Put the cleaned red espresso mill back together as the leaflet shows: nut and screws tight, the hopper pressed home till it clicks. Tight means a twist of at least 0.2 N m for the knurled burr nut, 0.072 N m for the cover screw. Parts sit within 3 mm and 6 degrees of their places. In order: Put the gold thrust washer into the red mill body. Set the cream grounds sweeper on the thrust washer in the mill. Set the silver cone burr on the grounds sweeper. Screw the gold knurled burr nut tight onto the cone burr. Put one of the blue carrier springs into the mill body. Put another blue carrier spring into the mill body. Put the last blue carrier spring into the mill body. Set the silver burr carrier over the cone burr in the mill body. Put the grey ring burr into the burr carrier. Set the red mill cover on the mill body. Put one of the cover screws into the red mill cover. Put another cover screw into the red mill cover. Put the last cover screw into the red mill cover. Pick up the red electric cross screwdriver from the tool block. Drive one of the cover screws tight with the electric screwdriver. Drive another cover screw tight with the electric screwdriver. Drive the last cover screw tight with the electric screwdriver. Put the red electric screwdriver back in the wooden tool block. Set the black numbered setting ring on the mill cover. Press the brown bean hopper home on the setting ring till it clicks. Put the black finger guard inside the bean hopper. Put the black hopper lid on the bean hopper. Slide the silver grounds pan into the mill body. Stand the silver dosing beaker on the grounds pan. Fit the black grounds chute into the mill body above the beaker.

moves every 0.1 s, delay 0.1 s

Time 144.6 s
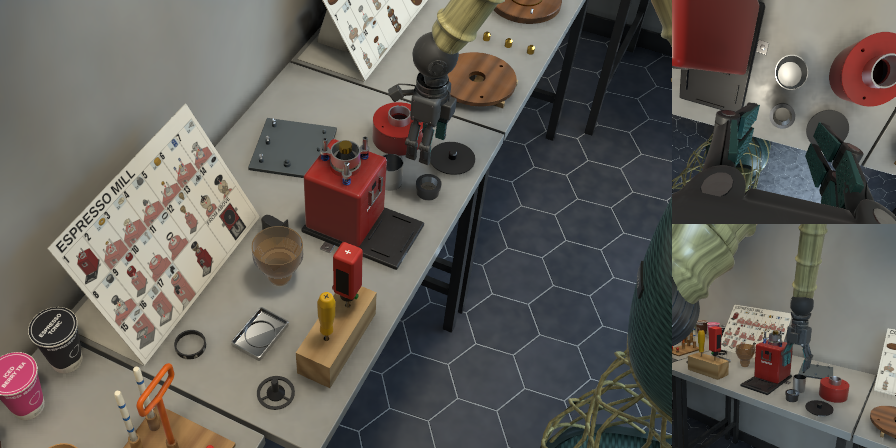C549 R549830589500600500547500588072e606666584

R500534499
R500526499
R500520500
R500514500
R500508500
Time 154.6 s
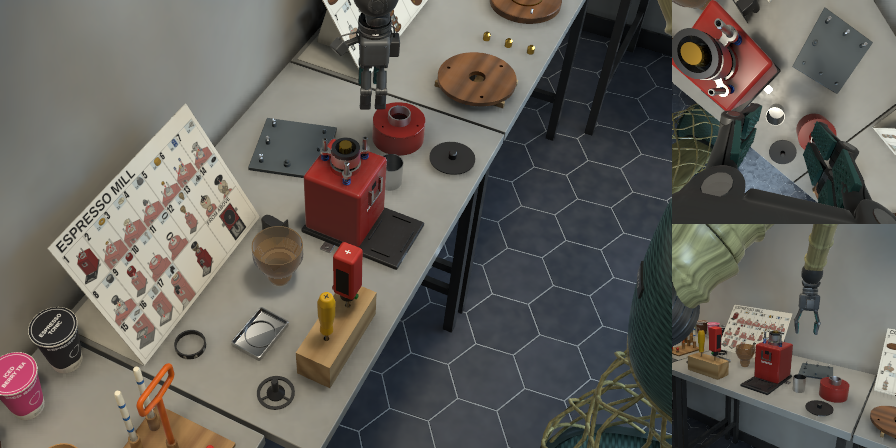C549 R522800603500600499494501600066e620670599

R520529536501484499500
R520532535501484500500
R519533535501485500500
R518532533500486500500
R516530529500487500500e513525524
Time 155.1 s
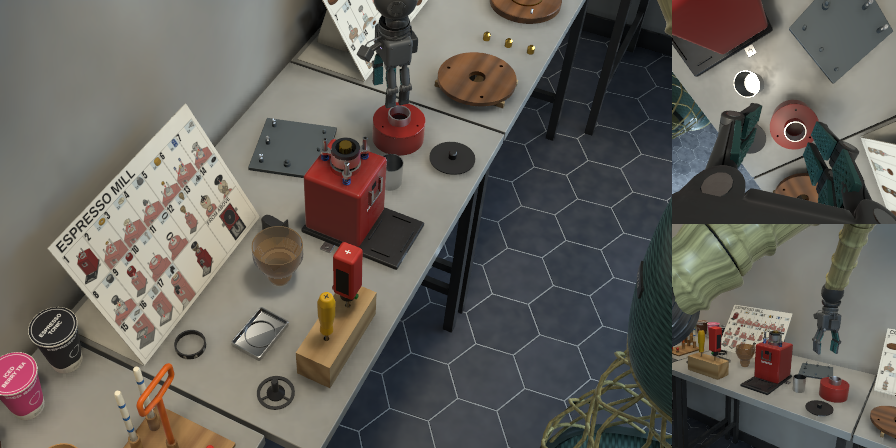C549 R533817623500600499466501594066e627683614

R514528524501488500500e509523520
R511527518501490500500
R506523510501492500500
R503519504500493500500
R500513501500495501500
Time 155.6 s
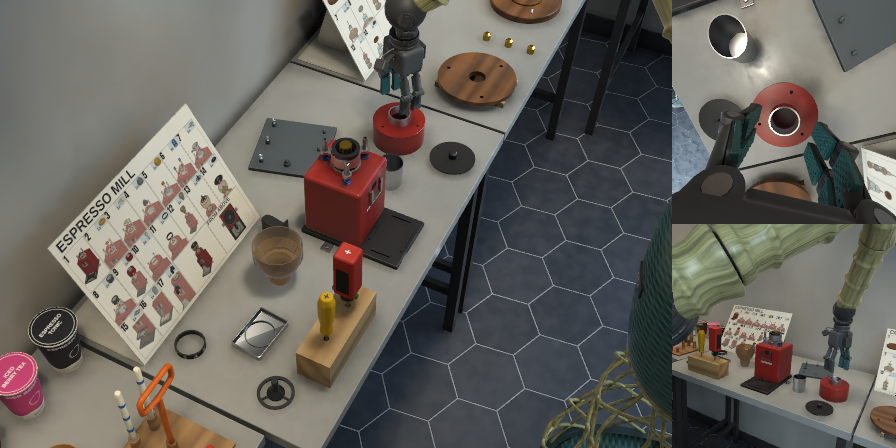C549 R538831632500600500449501586066e629694622

R500508500
R500503500501499500500
hold
hold
hold
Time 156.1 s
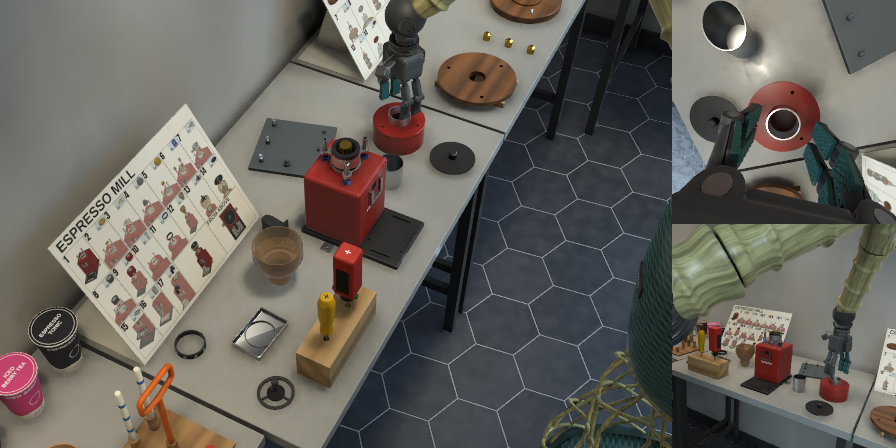C549 R538833632500600500447500585066e628695622

hold
hold
hold
R501504499500501500500
R501510499
R500517499
